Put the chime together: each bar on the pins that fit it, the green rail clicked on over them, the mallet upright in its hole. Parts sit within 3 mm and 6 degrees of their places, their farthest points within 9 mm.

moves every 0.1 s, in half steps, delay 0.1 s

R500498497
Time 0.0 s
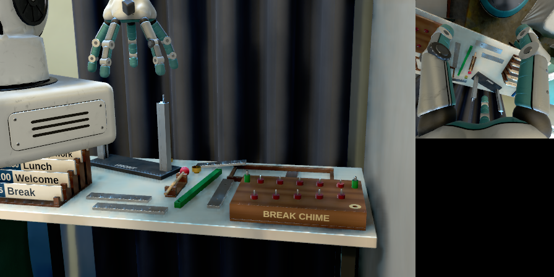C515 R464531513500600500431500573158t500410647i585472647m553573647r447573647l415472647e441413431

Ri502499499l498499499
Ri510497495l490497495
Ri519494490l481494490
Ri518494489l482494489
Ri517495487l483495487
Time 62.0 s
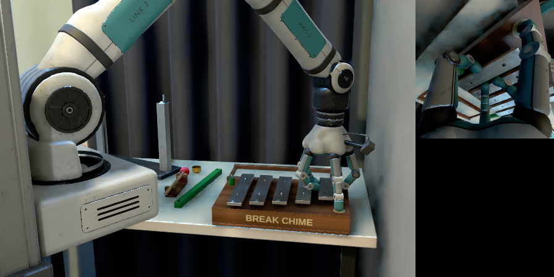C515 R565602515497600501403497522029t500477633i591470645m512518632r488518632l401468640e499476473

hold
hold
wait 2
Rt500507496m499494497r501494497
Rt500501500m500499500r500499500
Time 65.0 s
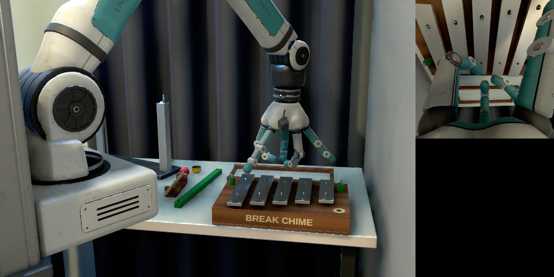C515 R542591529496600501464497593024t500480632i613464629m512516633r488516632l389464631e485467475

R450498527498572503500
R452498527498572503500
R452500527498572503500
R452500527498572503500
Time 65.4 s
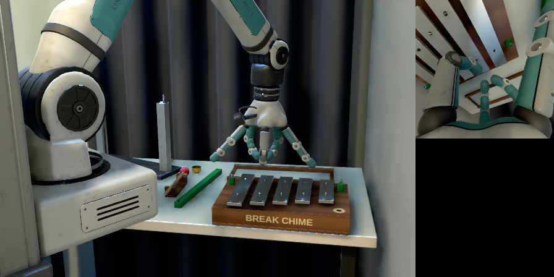C515 R530591537494600502523500597024t500480633i612464630m512516633r488516633l389464631e480465477

R451500528498570503500
R452498527498570503500
R450498527496572505500
R450500527496572505500
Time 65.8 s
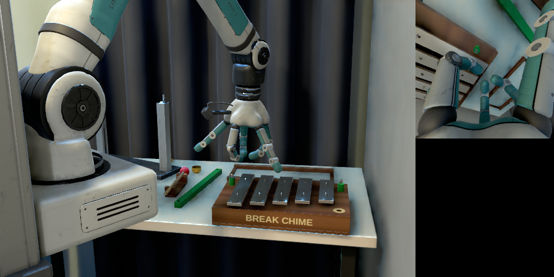C515 R521592542494600502564502577024t500480633i612464630m512516633r488516633l389464631e477464479

R448502529495572504500
R447502530495570504500
R444504531495570504500
R442510531496572505500
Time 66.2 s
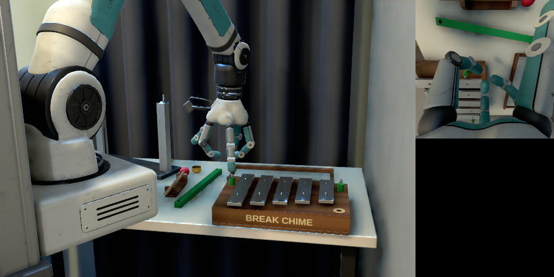C515 R508593550492600502596507527024t500480633i612464630m512516633r488516633l389464631e472465483

R440522533496570505500
R446532532496566502500
R466544519496556502500
R485550506498544503500
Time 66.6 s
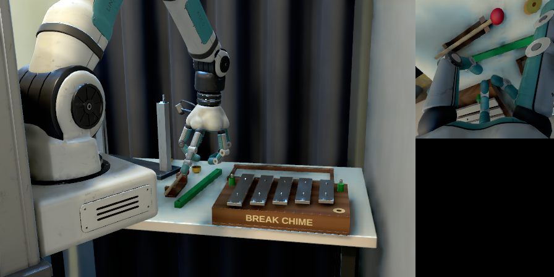C515 R498600557492600503597509479024t500480633i612464630m512516633r488516633l389464631e469467489

R497544498500526503500
R500532497500512500500
R500516497500504500500
hold
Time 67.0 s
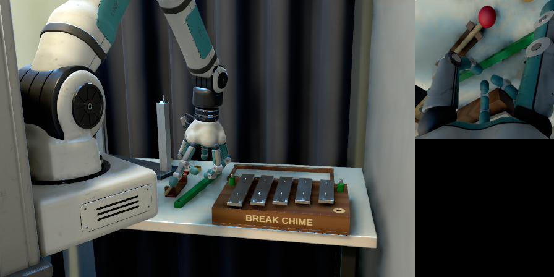C515 R497607557491600503594510467024t500480633i612464630m512516633r488516633l389464631e471471492

hold
hold
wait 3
R498510499
R497522498
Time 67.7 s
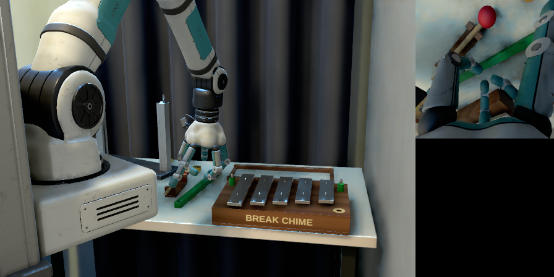C515 R497608557491600503594510467024t500480633i612464630m512516633r488516633l389464631e471471493

R496528499
R497526498501502498500
R497522498
R498514499
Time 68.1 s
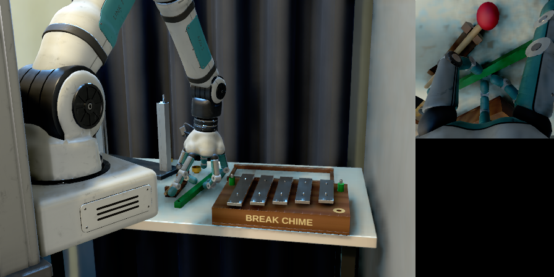C515 R496614557491600503594509466024t500480633i612464630m512516633r488516633l389464631e472474495

hold
hold
R500498497t500502500m499498500r501499500l498499498
Rt500505500m497496500r503496500
Rt500505500m497496500r503496500
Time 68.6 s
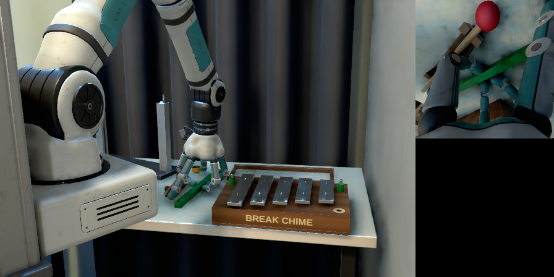C515 R496615557491600503594509466022t500481633i612464630m511515633r489515633l389464631e472475496

Rt500503500m499498500r502498500
Rt500505495i499500500m497495495r503496496l501500500
Rt500511490i496501503m493490490r506492491l503501503
Rt500512490i494502505m492489489r507490490l506502505
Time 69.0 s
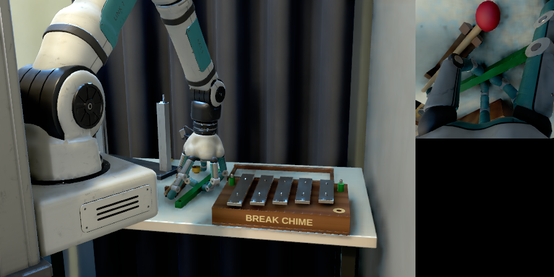C515 R496615557491600503594509466016t500484632i611464631m510514633r491513633l389464631e472475496

Ri495502504m493489490r506490491l506502505
Rt500512491i496501503m493487490r506488491l506502505
Rr505488491l506502504
Rm495488491l504501503
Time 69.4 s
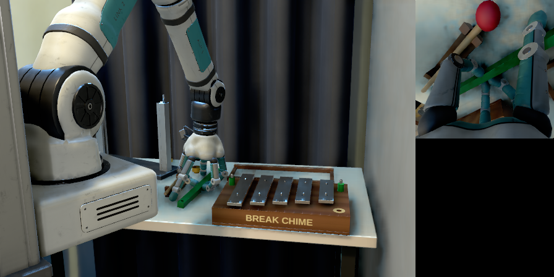C515 R496615557491600503594509466014t500485631i601468639m507513632r493514632l396466637e472475496

R500496497t500512491i499500500r504488491
R501486498
R501472498500498500500
R500456497500490500500t500511492i503499498m496488491r503489492
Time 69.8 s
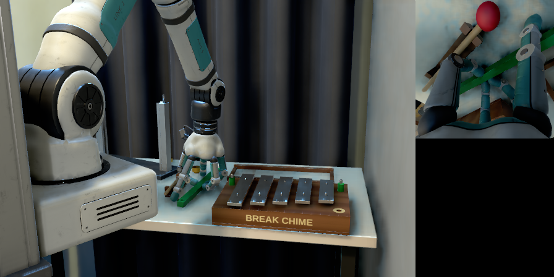C515 R496614557491600503594509466014t500485631i597469642m507513632r493513632l400468640e472474496

R504444495501480498500
R517438488501468498500
R533438480502458497500m497488491r502488492
R546448472502452497500
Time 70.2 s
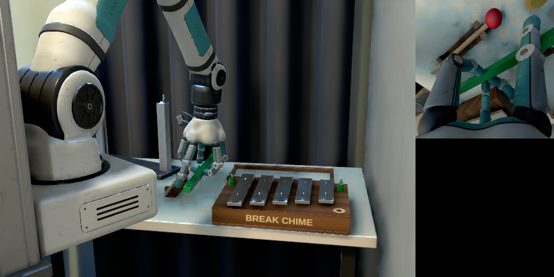C515 R498603556492600503598509480014t500485631i597468642m507513632r493513632l400467640e470469490

R551462468500450497500
R552472467500450497500
R551476468500450497500
R550480467500450497500
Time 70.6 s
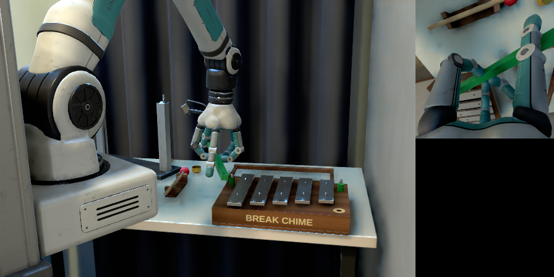C515 R509594549493600501598506521014t500485631i597468642m507513632r493513632l400467640e473465483

R550482470501450498500m498488491r501488492
R551484468501450498500
R551486468500450497500
R550486467500450497500
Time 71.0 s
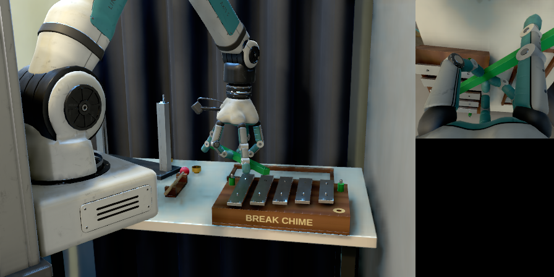C515 R520591543495600499583505556014t500485632i597468642m507513632r493513632l400467640e476465480

R550486467500450497500
R554486465500450497500m499487492r500488492
R558488463498450499500
R563490462498452499500
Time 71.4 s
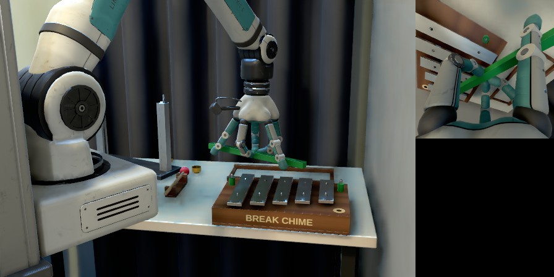C515 R530589537497600497561504579014t500485632i597468642m507513632r493513632l400467640e478464478

R563494462498454499500
R552506467498460499500
R536520475498470499500
R518528486500482500500t500511492m500487492r499487493
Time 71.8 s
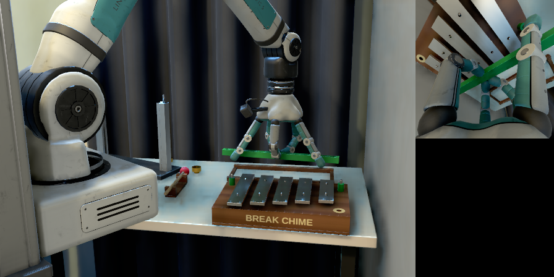C515 R543588530498600495531505595014t500485632i597468642m507513632r493513632l400467640e483466476

R506526495500492500500
R500516497
hold
hold
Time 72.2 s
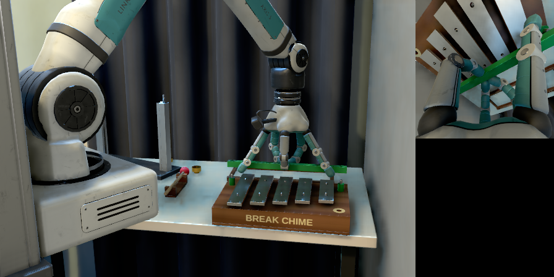C515 R546594528499600495523505597014t500484632i597468642m507513632r493513632l400467640e486469477

hold
Rm501488492r498488493
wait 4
R501506498t500511492m502488493r497488493
R501512498
R501512498
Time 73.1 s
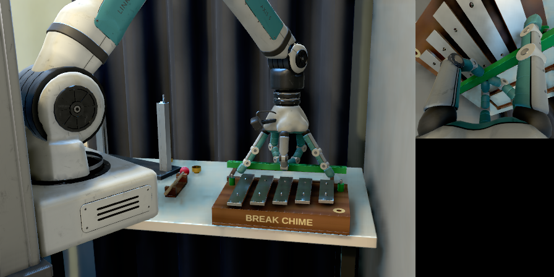C515 R546595528499600495523505597014t500484632i598468642m508512632r491512632l400467640e487469478

R500510500
R498512499
R498512499
R498508499
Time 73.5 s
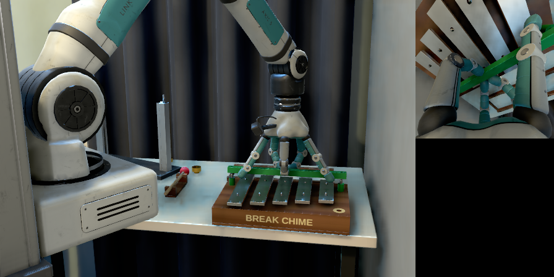C515 R546597528499600495523505597015t500484632i598468642m509512632r490512632l400467640e488470479

R497502498
R499500494
R500500493t500513491m500488493r500488493
R504500495
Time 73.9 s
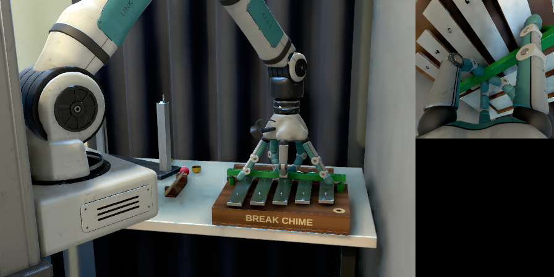C515 R546599528499600495523505597015t500484632i598468642m509512632r491512632l400467640e488471479

R504498498
R503498500
R502498501
R500500497
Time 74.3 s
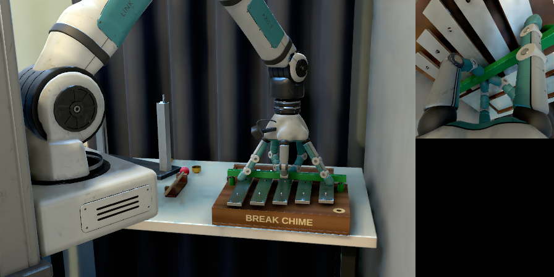C515 R546599529499600495523505597015t500484632i598468642m509512632r491512632l400467640e488471479

R499500492t500512491m501488493r499488493
R499504494
R500506497t500512491r499489493
Rm501489494
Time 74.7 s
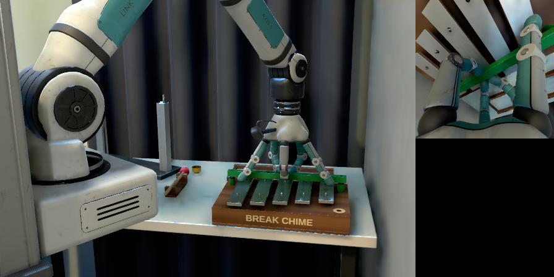C515 R546599528499600495523505597015t500483633i598468642m509512632r491512632l400467640e488471479

R500502497r499489494
hold
R500500497
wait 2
Rt500507495i501500499m500495497r500495497
Rt500501500i501500500m500499500r500499500
Rt500499500m500501500r500501500
Rm501501500r499501500
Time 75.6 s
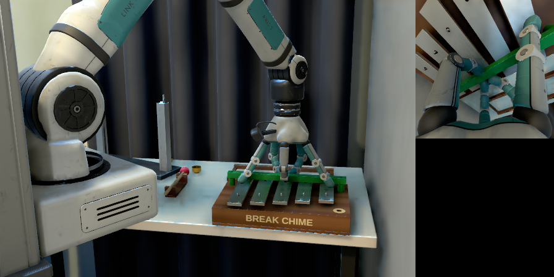C515 R546600528499600495523505597016t500482633i597468642m509512632r491512632l400467640e489471479

Rt500499500
Rt500498500i499500501m502501500r498501500
Rt500497500m502502500r498502500
Ri499500501
R500494497t500500499i498500501
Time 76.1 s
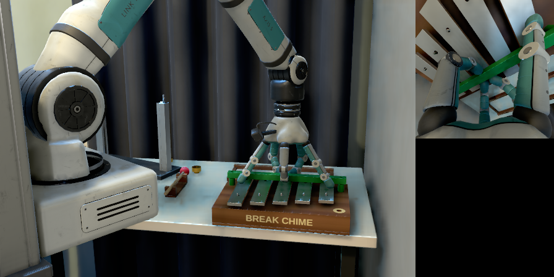C515 R546600528499600495523505597021t500480633i598468641m511514632r489514632l400467640e489471479

R500486497t500501500i499500500
R500480497
R500480497i506498496m500501500l494498496
R499486494t500504500i520494485m498498501r502498501l487496489
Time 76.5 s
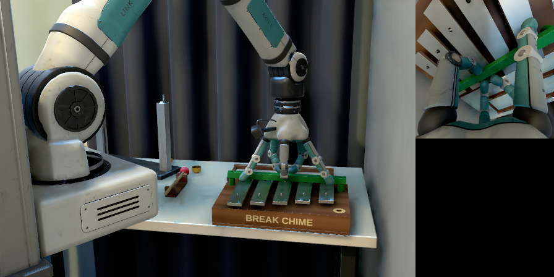C515 R546598528499600495523505597022t500480633i593469644m511515632r488515632l400467640e488470479

Rt500506500m497497501r503497501
R499498494m497496500r503497500
Rt500506500m497496500r504496500
R500502497t500506500m497496500r503496500
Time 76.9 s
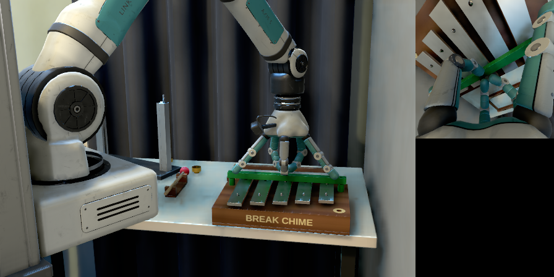C515 R546596528499600495523505597014t500485633i611464631m509512633r491512633l391464633e487469478

R500508497t500506500m497496500r503496500
R500512497t500506499m497495499r503495499
R498514496t500505499m496496500r504496500
R498520496m496496501r504496501
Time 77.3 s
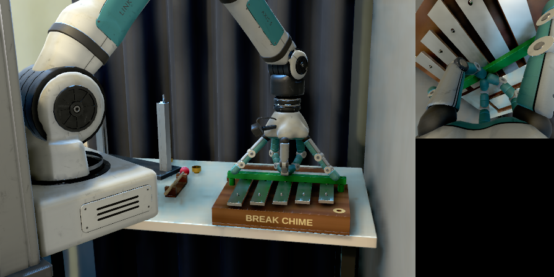C515 R546597528499600495523505597002t500493633i613463629m507507633r493508633l390464632e488470478

R498524493t500502500m495496502r505496502
R497532490t500507494i498500501m494496495r505496495l499500499
R496538489t500515487i496501504m490491489r509491489l501500501
R496542489t500520482i494502505m487488484r512487484l504501504
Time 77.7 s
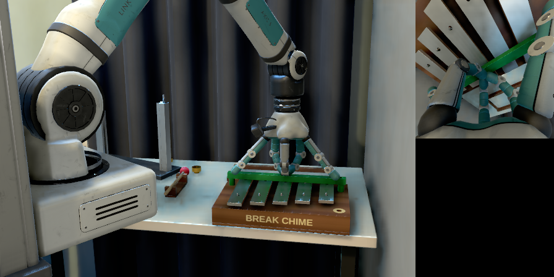C515 R546598529500600496523504597000t500495631i611464630m507504631r494505631l391465632e488471479

Rt500518485i494502505m487488487r512487487l506502505
Ri494502505l506502505
Ri494502505l505502504
Ri494502504l504501503
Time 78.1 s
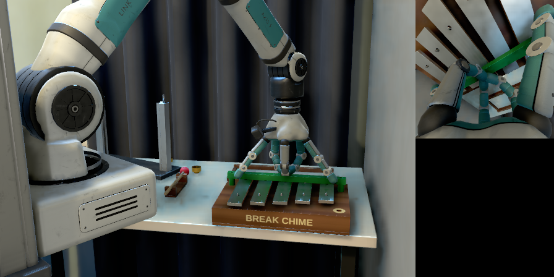C515 R546598529500600496523504597000t500496630i605466636m507504630r494505630l397466637e488471479

R496522489i494502504
R496496489i494502504
R494486491t500514487i498501502m489490489r510489489l500500499
R498486496t500502494i506498496m495498495r504497495l496499497
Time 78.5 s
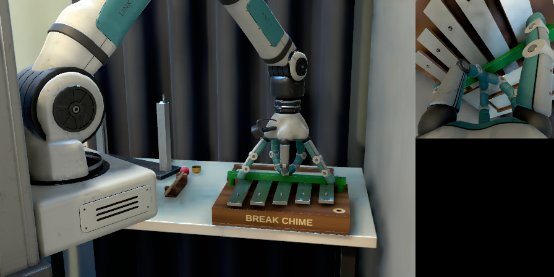C515 R546597528499600495523505597000t500497631i598468641m507504631r494505631l400467640e488470478

R500490500t500488500i513496490m503509500r496508500l488497490
R500496500t500485501m505512502r494511502l487496489
R498502499t500486503m505511503l491497492
R500508497i505498495l494498495
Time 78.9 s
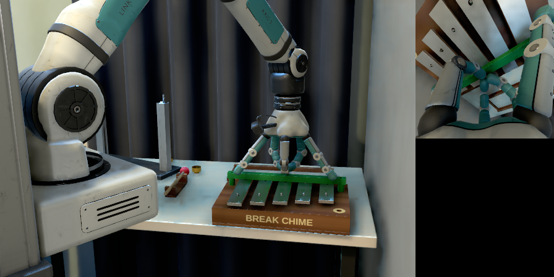C515 R546596528499600495523505597011t500487631i608465634m509510631r492511631l394466635e487470478

R500514497r498503500l495498495
R501514498l496499496
R501510498i501500499l496499496
R500504497l498499498
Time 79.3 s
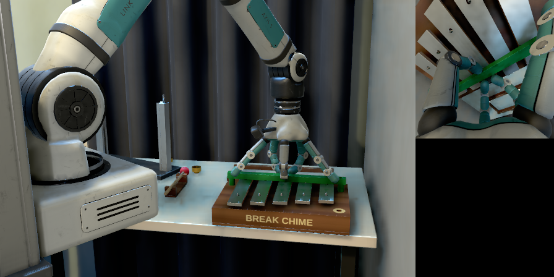C515 R546599528499600495523505597025t500479633i612463629m512516633r488516633l391465632e488471479

hold
hold
Rt500504499m497497499r502497500l496499496
Rt500506499m496496499r503496500
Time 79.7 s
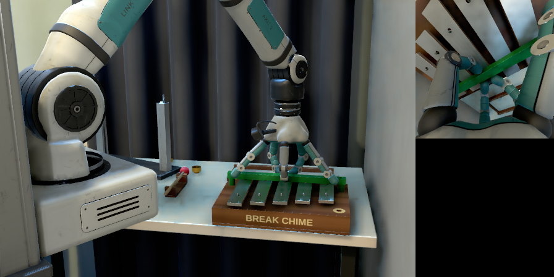C515 R546599528499600495523505597024t500480633i613463629m512516633r488516632l391464633e489471479

Rt500505500m497496500
Rt500502500m497497500r503496500
Rt500503498i499500501m498497498r502498498l497499497
Rt500510492i496501504m495492492r505493493l499500499
R500498497t500515487i494502505m492488488r508489489l503501502
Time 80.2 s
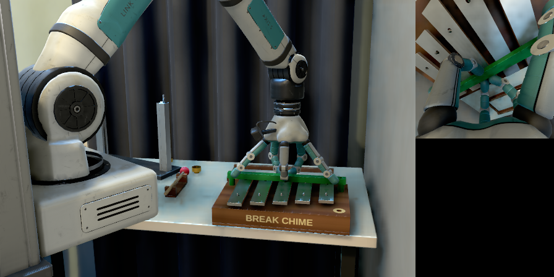C515 R546599528499600495523505597016t500484633i612463629m509513633r490513633l391465633e489471479

R500492497t500513489i494502505m493489489r507490490l505501504
R500490497t500513490i494502505m493488490r507489491l505501504
Ri494502505r505489491l503501502
Ri494502504r505489492l502501501
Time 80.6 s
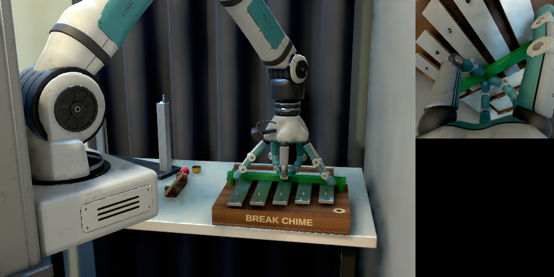C515 R546599528499600495523505597015t500485632i606465635m508514632r492514632l398467638e488471479

Rt500512491i494502504m495488491r504489492
Rt500511492i494502504l504501502
Rt500510492i493502504m496489491r503490493l506502503
Rr502491493l506502504
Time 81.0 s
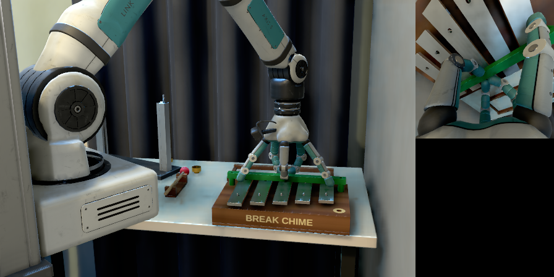C515 R546599528499600495523505597014t500485632i599468640m508513633r492513633l401468640e488471479

Rt500509493i496502502m497490492r502491494l506502503
Ri496502502r501491494
R500498497t500508493i496502502m498490492
Rl502501501
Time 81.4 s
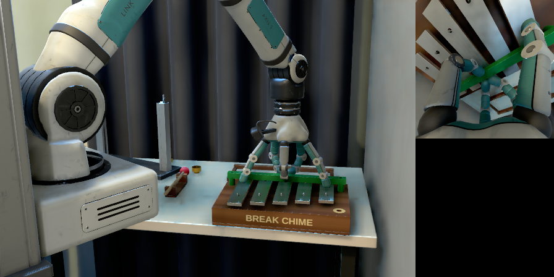C515 R546599528499600495523505597014t500485633i592470644m508513633r492513633l409470644e488471479

hold
hold
R500498497
hold
Rm499490493r500492495
hold
R500498497
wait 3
Rt500507495m498493495r501494497
Rt500503498i499500500m500497498r500497499
Rt500499500i500499500m501500500r499500500l500499500
Ri501500500m501501500r499501500l500499500
Rt500499500i500500501l500501500
Ri499500500m501501500r499501500l500501500
Rt500497500i500500499m502502500r498502500
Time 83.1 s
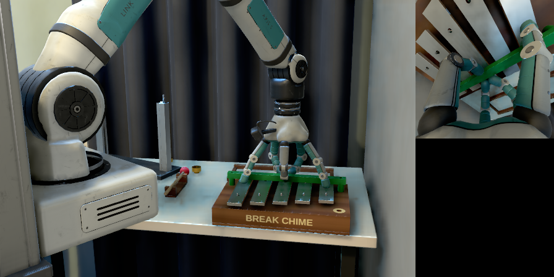C515 R546599528499600495523505597017t500483633i592471645m509514633r491514632l409471644e488471479

hold
Ri500501500
Ri500500501m500501500
Rl501500500
hold
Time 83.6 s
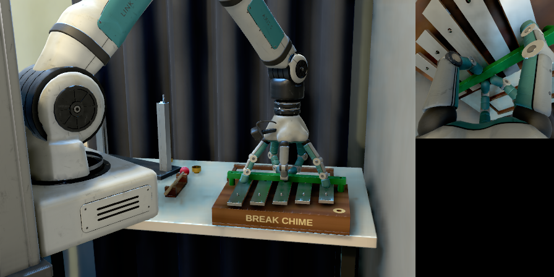C515 R546599528499600495523505597023t500480633i592471644m510516633r490516632l409471644e488471479

hold
R500480497i500500499
R500460497500502500500i499500500
R500444500501510506500i508497495m501500500l492497496
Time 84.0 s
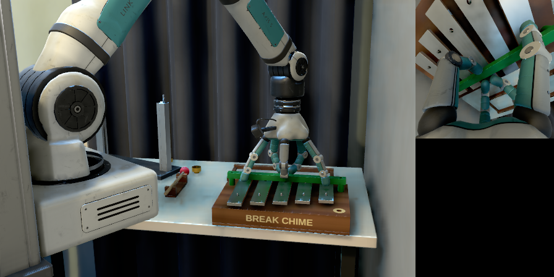C515 R546595528499600495523505597023t500480633i591471644m510516633r490516632l410471644e487469478

R497436508500520510500t500499500i515495491m502501500r498501500l485495492
R483442532498532519500t500496500i515495490m504504500r496504500l487496492
R467456560496544525500t500495500i512496491l488496491
R458482576494550528500i508497493m503503500l492498493
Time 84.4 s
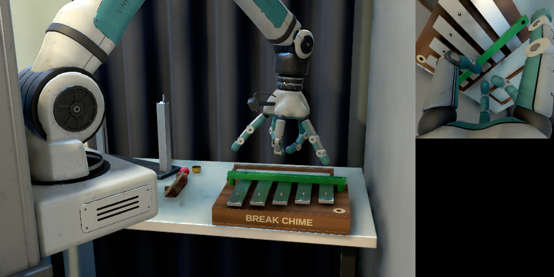C515 R543585533488599495540509591028t500477633i605466636m513518633r487518632l396466637e486468477

R456502579490552530500l491497492
R451512578487552530500i503499497r499501500
R450516577484552531500l496499496
R439520574483550530500l497499497
